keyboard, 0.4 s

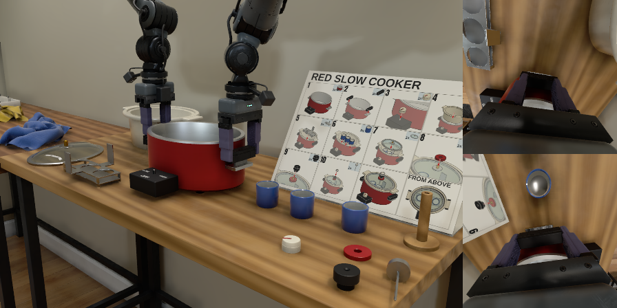R 20 270 1005, 0 100 0, -68 0 -74, 79. L -199 262 1209, 0 100 0, 68 0 73, 50. Base. Camera 369, 0 26 96, 100 0 0

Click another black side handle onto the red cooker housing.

R> f3 x13
